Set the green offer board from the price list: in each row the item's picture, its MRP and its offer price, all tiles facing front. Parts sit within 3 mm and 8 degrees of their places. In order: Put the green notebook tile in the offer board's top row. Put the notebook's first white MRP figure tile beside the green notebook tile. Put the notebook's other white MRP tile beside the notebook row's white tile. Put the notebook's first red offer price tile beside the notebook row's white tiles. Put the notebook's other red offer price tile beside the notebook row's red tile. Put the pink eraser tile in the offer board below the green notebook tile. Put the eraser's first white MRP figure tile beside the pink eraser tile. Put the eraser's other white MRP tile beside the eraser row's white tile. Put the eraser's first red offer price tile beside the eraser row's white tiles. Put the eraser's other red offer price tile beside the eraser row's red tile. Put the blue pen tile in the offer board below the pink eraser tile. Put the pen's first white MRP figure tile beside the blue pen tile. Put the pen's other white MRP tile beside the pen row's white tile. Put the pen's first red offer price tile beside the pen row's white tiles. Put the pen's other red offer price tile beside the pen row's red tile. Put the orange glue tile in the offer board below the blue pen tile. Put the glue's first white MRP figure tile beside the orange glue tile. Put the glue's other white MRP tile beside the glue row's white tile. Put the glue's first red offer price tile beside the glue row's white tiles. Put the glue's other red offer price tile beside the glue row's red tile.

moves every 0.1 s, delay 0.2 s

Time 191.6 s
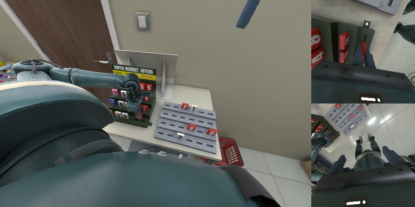C547 R537511278501600500581499441110e578473218 L469624335501600500477500403011e398547317 E537547

L498506500
L500502500
hold
hold
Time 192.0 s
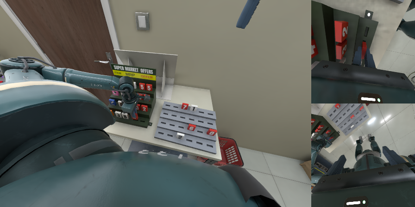C547 R537511278501600500581499441110e578473218 L465627336500600500477500403011e397547316 E537547

hold
L500501500
L500503500499499500500
L500504500
L500505500
L500505500
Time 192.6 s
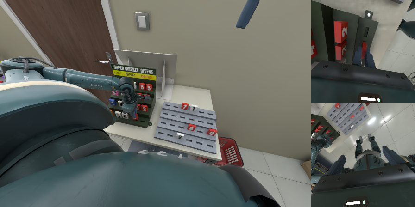C547 R537511278501600500581499441110e578473218 L465628336500600499478499403011e397547317 E537547

L500506500
L500506500
L500509500
L500507501
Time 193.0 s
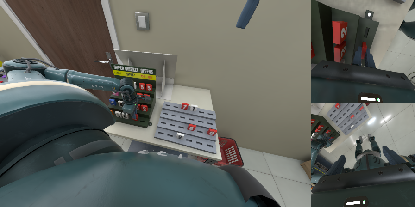C547 R537511278501600500581499441110e578473218 L465629336500600499477499403011e398548317 E537547

hold
hold
hold
L500500501
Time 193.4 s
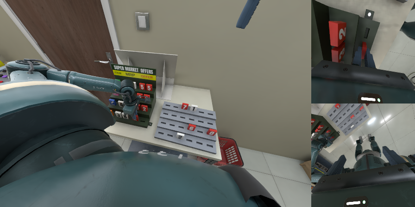C547 R537511278501600500581499441110e578473218 L466631336501600499478499403011e398549317 E537547

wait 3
L500500500500500500513
hold
hold
L500500500
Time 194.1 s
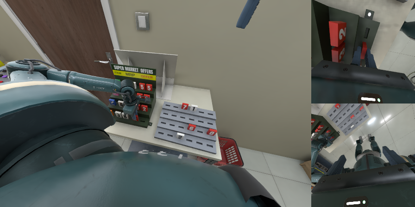C547 R537511278501600500581499441110e578473218 L466631336500600498477498403023e398549317 E537547

hold
L500496500
L500491500
L503481501
L509471501501500500503
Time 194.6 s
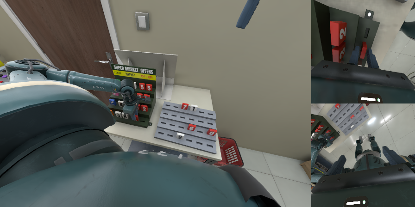C547 R537511278501600500581499441110e578473218 L465629336500600499478499403024e398548317 E537547

L520468504501501500500
L532471506
L543477509
L550484510
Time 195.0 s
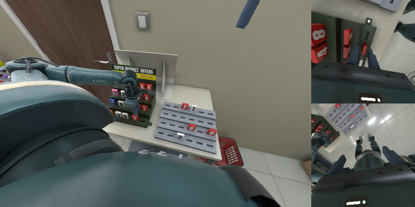C547 R537511278501600500581499441110e578473218 L474617338501600499477500403027e401550321 E537547

L553491510500501500500
L553494511
L553496511500501500500
L554497511
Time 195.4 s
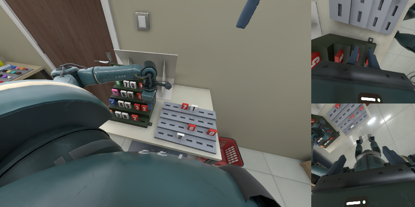C547 R537511278501600500581499441110e578473218 L495612343500600499476499403027e421562332 E537547

L554497511
L554497510500501500500
L552498510
L551499510501501499500
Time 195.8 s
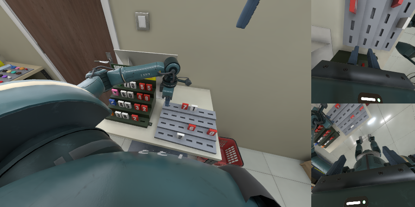C547 R537511278501600500581499441110e578473218 L518611347500600499475499403027e445566337 E537547

L544501509
L536503507
L524506505
L512508503
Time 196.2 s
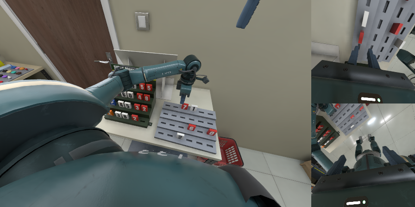C547 R537511278501600500581499441110e578473218 L537611351500600500474500404027e464566338 E537547

L504506502
hold
hold
hold
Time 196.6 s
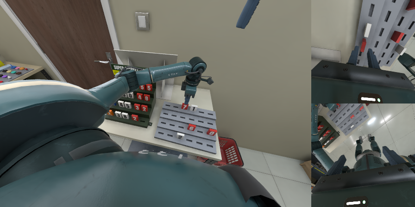C547 R537511278501600500581499441110e578473218 L541613352500600500474500404027e467566337 E537547

hold
L500508500
L500516500500501500500
L500519499
L501518500
